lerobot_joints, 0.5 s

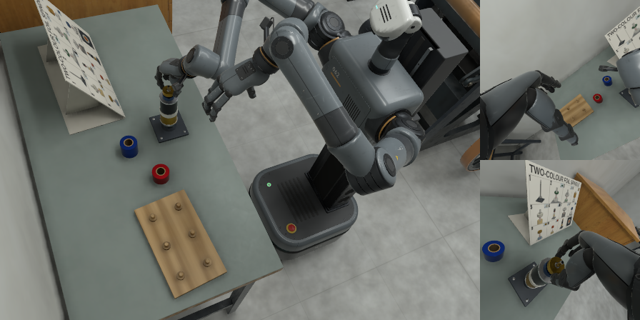R joints 97 71 -91 112 75 -99 126, 595 -251 988, 2 2 -100, 40 -92 -1, 19, tips 16 22 123, 26 70 125, 6 45 64, -13 42 57. L joints 109 49 -54 80 -101 102 -128, 535 13 1235, 0 0 -100, -100 0 0, 96, tips 17 13 122, 29 -106 123, 6 -107 125, -18 -107 121. Torso joints 560. Base. Camera 880 560 2058, -31 -40 -86, -90 41 14
{"right_j1.pos": 97.4, "right_j2.pos": 70.8, "right_j3.pos": -90.6, "right_j4.pos": 112.4, "right_j5.pos": 74.8, "right_j6.pos": -98.8, "right_j7.pos": 125.8, "right_grip.pos": 19, "right_thumb_x.pos": 15.8, "right_thumb_y.pos": 22.4, "right_thumb_z.pos": 123.1, "right_index_x.pos": 25.6, "right_index_y.pos": 69.9, "right_index_z.pos": 124.7, "right_middle_x.pos": 5.6, "right_middle_y.pos": 44.9, "right_middle_z.pos": 63.7, "right_ring_x.pos": -13.5, "right_ring_y.pos": 41.8, "right_ring_z.pos": 57.0, "left_j1.pos": 109.5, "left_j2.pos": 49.4, "left_j3.pos": -54.1, "left_j4.pos": 79.6, "left_j5.pos": -100.7, "left_j6.pos": 102.4, "left_j7.pos": -128.0, "left_grip.pos": 100, "left_thumb_x.pos": 16.9, "left_thumb_y.pos": 12.6, "left_thumb_z.pos": 122.0, "left_index_x.pos": 29.1, "left_index_y.pos": -106.0, "left_index_z.pos": 123.5, "left_middle_x.pos": 5.6, "left_middle_y.pos": -106.9, "left_middle_z.pos": 124.6, "left_ring_x.pos": -18.0, "left_ring_y.pos": -107.0, "left_ring_z.pos": 121.0, "t1.pos": 560.4, "forward.pos": 0.0, "left.pos": 0.0, "turn_left.pos": 0.0}

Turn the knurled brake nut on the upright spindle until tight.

{"right_j1.pos": 98.5, "right_j2.pos": 66.4, "right_j3.pos": -91.0, "right_j4.pos": 107.4, "right_j5.pos": 79.6, "right_j6.pos": -104.8, "right_j7.pos": 134.5, "right_grip.pos": 27, "right_thumb_x.pos": 16.0, "right_thumb_y.pos": 16.9, "right_thumb_z.pos": 123.2, "right_index_x.pos": 26.3, "right_index_y.pos": 76.7, "right_index_z.pos": 124.8, "right_middle_x.pos": 5.6, "right_middle_y.pos": 44.4, "right_middle_z.pos": 65.7, "right_ring_x.pos": -13.4, "right_ring_y.pos": 41.3, "right_ring_z.pos": 59.0, "left_j1.pos": 109.5, "left_j2.pos": 49.4, "left_j3.pos": -54.0, "left_j4.pos": 79.5, "left_j5.pos": -100.7, "left_j6.pos": 102.4, "left_j7.pos": -128.1, "left_grip.pos": 100, "left_thumb_x.pos": 16.8, "left_thumb_y.pos": 12.6, "left_thumb_z.pos": 122.0, "left_index_x.pos": 29.1, "left_index_y.pos": -106.0, "left_index_z.pos": 123.5, "left_middle_x.pos": 5.6, "left_middle_y.pos": -106.9, "left_middle_z.pos": 124.6, "left_ring_x.pos": -18.0, "left_ring_y.pos": -107.0, "left_ring_z.pos": 121.0, "t1.pos": 559.9, "forward.pos": 0.0, "left.pos": 0.0, "turn_left.pos": 0.0}
